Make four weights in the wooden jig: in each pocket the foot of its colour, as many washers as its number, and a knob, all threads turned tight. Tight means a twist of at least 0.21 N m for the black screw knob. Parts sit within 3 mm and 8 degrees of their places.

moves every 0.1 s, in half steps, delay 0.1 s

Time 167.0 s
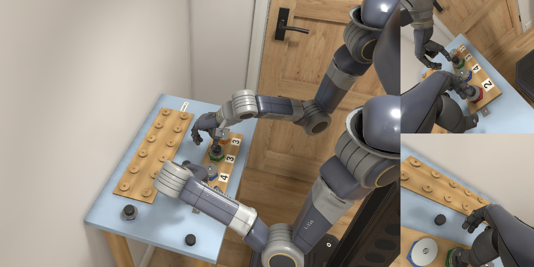C545 R502708447501600500413500549036t515521625i523572626m506572625r490540566l479539559e590692461 L496708396500600500467500406036t515479624i524428625m506427625r490460566l479461559e546686344

R482514492500474502500 L495500468498464500500
R482518492500474500500 L495504468498462500500
R480516492500472500500 L494510466500462500500
R480516494500474502500 L495516468500464500500
R480516492499474502500 L495520468500464500500
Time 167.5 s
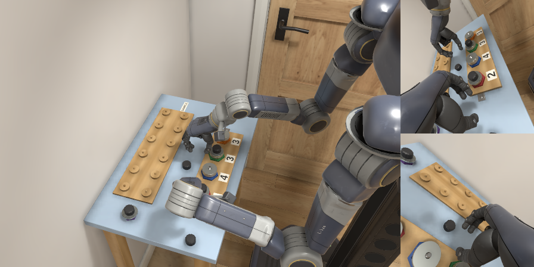C545 R496713445500600501403500524036t515521625i523572626m506572625r490540566l479539559e590692462 L494709387500600500502500400036t515479624i524428625m506427625r490460566l479461559e556690344

R482516492498472500500 L495522468498462500500
R482516494500472500500 L495524468498462500500
R482516492500474500500 L495524468500464500500
R480516492500474500500 L497524468500464502500
R482514494500472502500 L495522470499464502500
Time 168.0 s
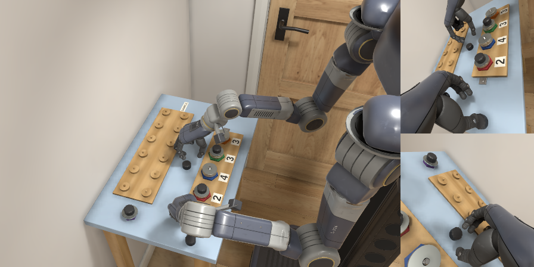C545 R490718442501600500400501499036t515521625i523572626m506572625r490540566l479539559e588691463 L491716378500600500537500407036t515479624i524428625m506427625r490460566l479461559e567693349

R486512495499472502500 L496518474498464500500
R489508496498476500500 L498512482500466500500
R493504497500480500500 L500508490500472500500
R498502499500486500500 L501504494500480500500
hold
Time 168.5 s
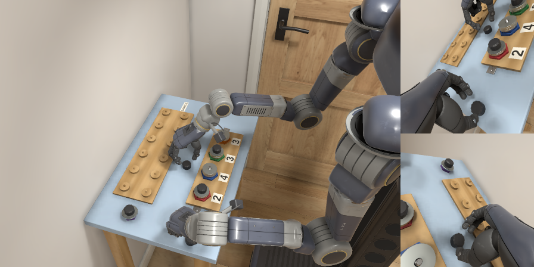C545 R486720441500600500403500476036t515521625i523572626m506572625r490540566l479539559e584690465 L490720372500600500563500423036t515479624i524428625m506427625r490460566l479461559e576695354

R502500500
hold
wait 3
R505498503
hold
hold
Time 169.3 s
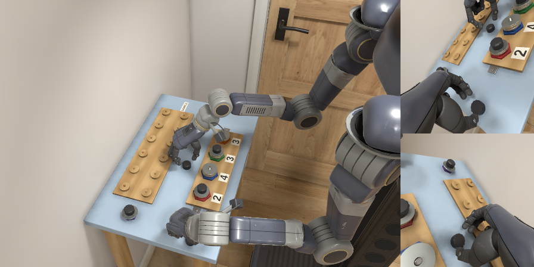C545 R486720441500600500403500475036t515521625i523572626m506572625r490540566l479539559e584690465 L490720372500600500565500424036t515479624i524428625m506427625r490460566l479461559e576695355

hold
R500518500 L504518501
R500534498 L509534502
R501530498 L507530503
R502518500 L504516501
